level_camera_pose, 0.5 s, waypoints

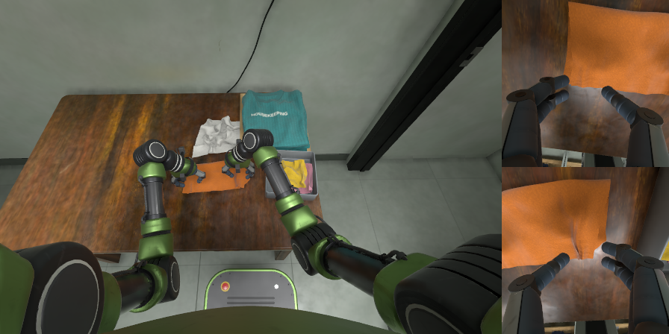R -44 797 422, 2 100 3, 100 -2 6, 45, tips 0 -31 146, 12 31 147, -12 30 147. L -232 795 391, -2 100 6, 99 2 12, 45, tips 0 32 145, 12 -30 147, -12 -30 146. Base. Head 0 60. Camera 862, 0 87 50, 100 0 0
R489699356502600503600498506045t500500500i500500500m500500500 L442699348498600506599502512045t500500500i500500500m500500500 B500500500 E500500

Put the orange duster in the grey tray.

R489698365501600501600499505038t500502500i500497500m500498500 L451700349497600508599502510036t500496500i500503500m500503500 E501500
